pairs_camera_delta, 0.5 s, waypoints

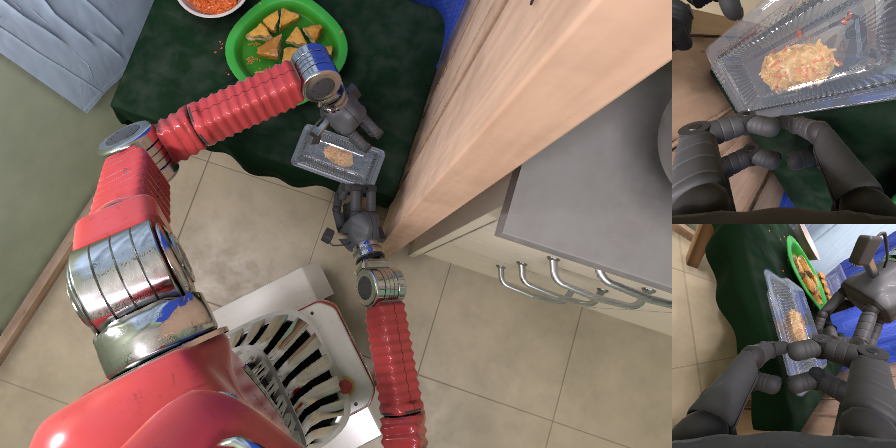R 15 -76 990, -29 -82 50, 42 -58 -70, 0, tips -1 -1 146, 18 11 108, -18 11 108, -18 -11 108. L 50 -187 1005, 36 29 89, -66 -59 46, 0, tips 2 -1 147, 18 -11 108, -18 -11 108, -18 11 108. Camera 1001, -1 -14 -99

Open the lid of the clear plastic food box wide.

R: position x=-4 y=+6 z=-2 rotation rx=-5.8 ry=+16.8 rz=-0.6 thumb thumb_x=+1 thumb_y=-1 thumb_z=+1 index index_x=+0 index_y=+0 index_z=+0 middle middle_x=+0 middle_y=+0 middle_z=+0 ring ring_x=+0 ring_y=+0 ring_z=+0 | L: position x=+0 y=+1 z=+2 thumb thumb_x=-1 thumb_y=+1 thumb_z=+0 index index_x=+0 index_y=+0 index_z=+0 middle middle_x=+0 middle_y=+0 middle_z=+0 ring ring_x=+0 ring_y=+0 ring_z=+0
